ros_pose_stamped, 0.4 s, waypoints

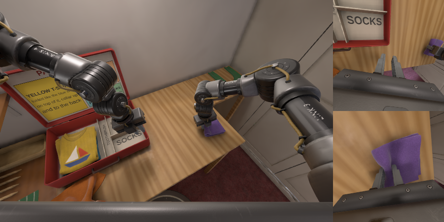R 534 -227 21, 7 -25 -97, 25 -93 26, 21. L 404 116 196, 12 -23 -97, 27 -93 26, 19. Base. Head 0 52. Camera 125 1 687, 62 0 -79, 0 -100 0
right_pose: {position: {x: 0.5343, y: -0.2270, z: 0.0211}, orientation: {x: 0.983, y: 0.131, z: 0.016, w: 0.129}}
right_gripper: {position: 0.0210}
left_pose: {position: {x: 0.4045, y: 0.1157, z: 0.1963}, orientation: {x: 0.981, y: 0.142, z: 0.045, w: 0.124}}
left_gripper: {position: 0.0185}
base: {forward: 0.0000, left: 0.0000, turn_left: 0.000}
head: {pan: 0.002, tilt: 0.906}

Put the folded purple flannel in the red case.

right_pose: {position: {x: 0.5367, y: -0.2346, z: 0.0228}, orientation: {x: 0.989, y: 0.131, z: 0.009, w: 0.063}}
right_gripper: {position: 0.0080}
left_pose: {position: {x: 0.4049, y: 0.1153, z: 0.1962}, orientation: {x: 0.981, y: 0.142, z: 0.045, w: 0.123}}
